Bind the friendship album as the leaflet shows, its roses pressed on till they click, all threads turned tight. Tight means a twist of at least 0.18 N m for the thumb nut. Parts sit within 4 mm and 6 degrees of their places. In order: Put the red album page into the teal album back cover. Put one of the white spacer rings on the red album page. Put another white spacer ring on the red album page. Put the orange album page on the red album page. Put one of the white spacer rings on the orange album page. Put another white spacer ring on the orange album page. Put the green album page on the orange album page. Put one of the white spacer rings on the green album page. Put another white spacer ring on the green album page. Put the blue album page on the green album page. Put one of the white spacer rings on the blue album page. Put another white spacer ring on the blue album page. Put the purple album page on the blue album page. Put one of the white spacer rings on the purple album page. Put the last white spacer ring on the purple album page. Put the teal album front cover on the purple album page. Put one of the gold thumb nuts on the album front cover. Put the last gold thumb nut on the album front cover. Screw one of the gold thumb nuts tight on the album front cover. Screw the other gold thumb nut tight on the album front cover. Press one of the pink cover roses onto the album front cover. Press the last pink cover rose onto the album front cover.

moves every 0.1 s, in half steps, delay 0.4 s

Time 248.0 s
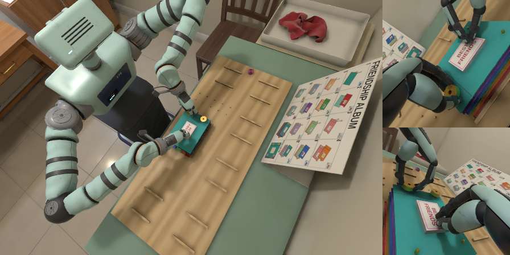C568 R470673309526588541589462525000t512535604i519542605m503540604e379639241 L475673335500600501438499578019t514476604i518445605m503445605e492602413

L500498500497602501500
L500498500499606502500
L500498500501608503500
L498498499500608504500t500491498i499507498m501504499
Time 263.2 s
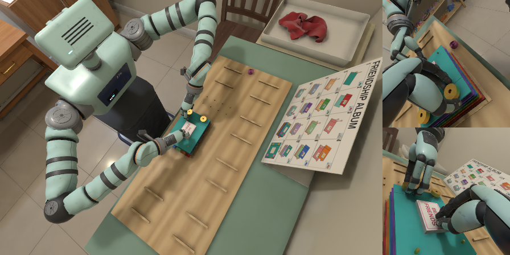C568 R470673309526588540589462525000t512535604i519542605m503540604e379639241 L476674335500600501531499595030t513481604i518439605m503439605e496618427

L499494497498394496500
L499494497499392497500t500499500i500501500m500501500e479442396
L499496497499392497500t500494500i500504500m500505500
L500494500500394496500m500505500
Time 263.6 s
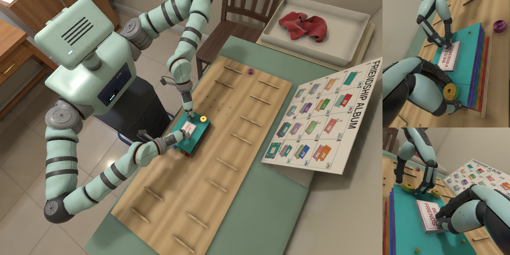C568 R470673309526588540589462525000t512535604i519542605m503540604e379639241 L475675335499600501464498593032t513483604i518439605m503438605e495612425

L500494500500426496500t500495500i500504500m500505500
L500494500500468496500t500500499i500504500m500505500
L501496503501492498500i500504500m500505500
Lt500501500i500504500m500500499
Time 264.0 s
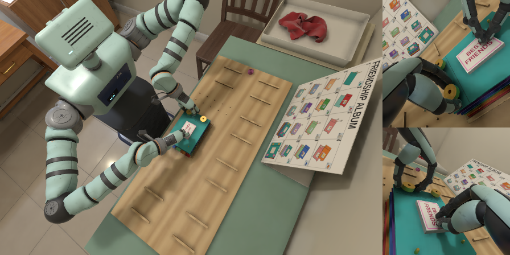C568 R470673309526588541589462525000t512535604i519542605m503540604e379639241 L475674335498600500407498537027t513480605i518440605m504441605e491600405

L499498502500502500500t500497500i500501500m500501499
L499498502500532500500t501490498i500503499m500503499
L497498501500576500500t501486497i499506498m500505499
L498498503500600500500i499507498
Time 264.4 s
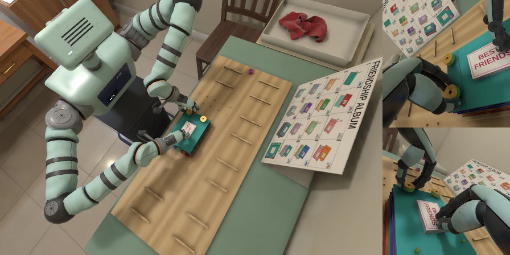C568 R470673309526588541589462525000t512535604i519542605m503540604e379639241 L476674335500600500401500514022t513480604i518444605m504445606e485594395

L500498504499606502500t500487497i499508498m500506498e538566611
L501498503499608502500t500486495i500509497
L500498504497608501500m501506497
L500498504497606501500
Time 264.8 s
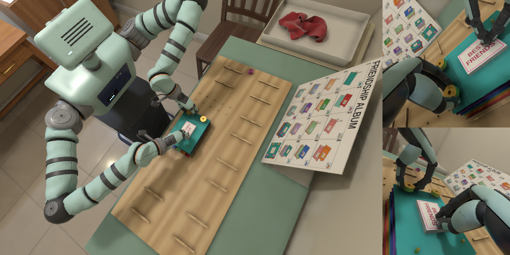C568 R470673309526588541589462525000t512535604i519542605m503540604e379639241 L475674335500600501413499550019t513477604i518445605m503445606e490599402

L501498503497600501500t499487496
L502498501499600502500e513550510
L502498501499604502500
L502498501499606502500
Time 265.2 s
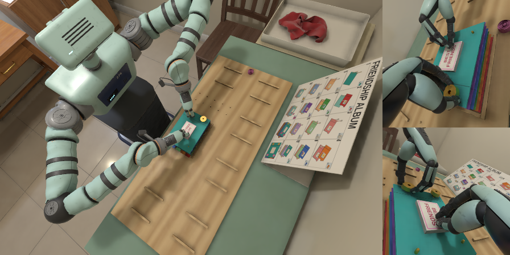C568 R470673309526588540589462525000t512535604i519542605m503540604e379639241 L475674335500600502478498597019t514476604i518445605m503445605e495611424

L500496500499608502500
L500496500499608502500t499493498i499504499m500503499
L500498500501608503500t501500500i500499500m500501500
L498496499502558501500t500501500m500499500
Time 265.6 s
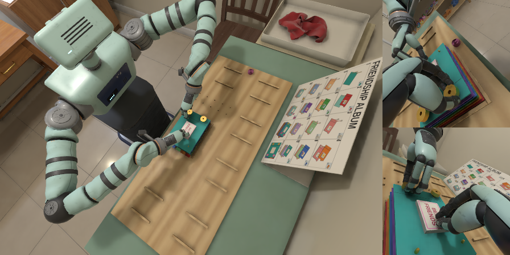C568 R470673309526588540589462525000t512535604i519542605m503540604e379639241 L475674335501600501553499585019t514476604i518445605m504445605e497621427

L496496500500470500500t500501500i500498500m500498500e499492518
L496498502500412500500t499501500i500498500m500497500
L499498502500396500500t500502500i500497500m500496500
L500496500500394500500t500503500
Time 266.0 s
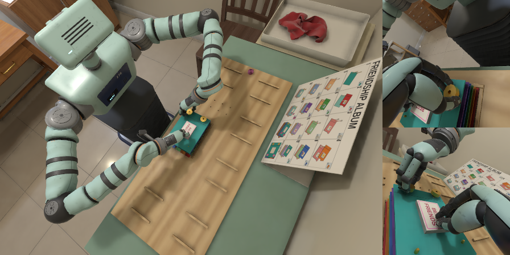C568 R470673309526588540589462525000t512535604i519542605m503540604e379639241 L476674335500600500597500524021t514478604i518444605m504445605e500629412

L498496499498392499500i500498500m500497500
L497496501498394499500t499502500i500498500
L497496501500396500500
L498498499500396500500t499501500i500498500
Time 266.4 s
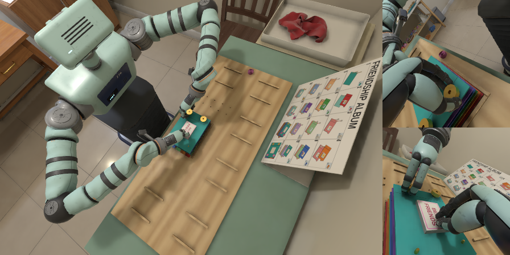C568 R470673309526588540589462525000t512535604i519542605m503540604e379639241 L476674335500600501564499577026t514480604i518442605m504441605e499625422

L498496496498394499500e496462447
L499496497497392498500
L499496497499392497500
L501496498499392497500t500496500i500504500m500505500
